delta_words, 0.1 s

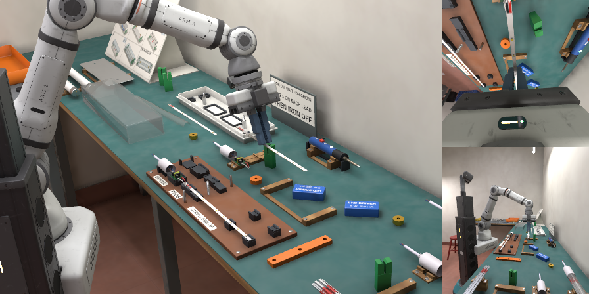R 46 649 1372, 20 92 -33, 87 -1 50, 6. Base. Camera 761, -4 43 90, 100 8 0

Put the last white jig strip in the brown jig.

R left 35 down 1 near 47 tipaway 0 close 6 B500500500
